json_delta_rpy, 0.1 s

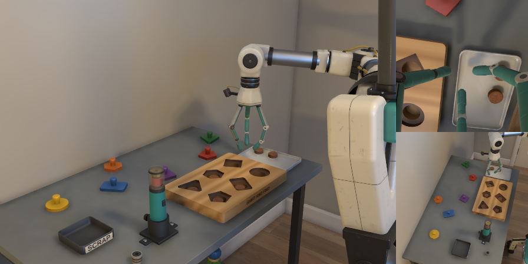R 532 -358 840, 0 1 -100, -42 -91 -1, 39, tips 0 -26 200, 23 13 200, -22 12 199. Base. Camera -184 850 1425, 57 -74 -36, -80 -61 0

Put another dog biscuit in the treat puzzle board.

{"arm": {"position": {"x": 0.3, "y": -17.4, "z": -0.1}, "rotation": {"roll": 0.3, "pitch": -0.1, "yaw": 1.1}}}
